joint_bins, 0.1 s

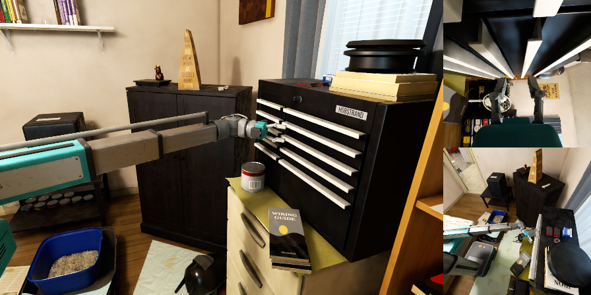R joints 70 177 198 -90 -67 0, 192 -937 317, -74 -67 0, 0 0 100, 36. Torso joints 668. Camera -549 -442 583, 88 -32 -35, -34 -94 0

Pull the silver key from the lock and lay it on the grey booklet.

128 128 128 127 128 128 131 136
